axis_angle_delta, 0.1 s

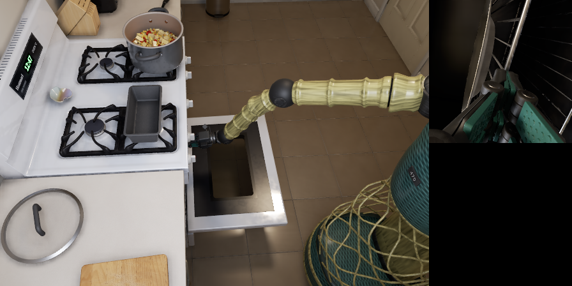R 930 -560 231, 98 -1 -21, -21 1 -98, 0. Camera 866 452 1628, -6 -58 -81, -100 7 2

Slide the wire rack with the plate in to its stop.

position: 0.3 0.0 0.0; rotation: -0.04 -0.44 -0.90 0.2
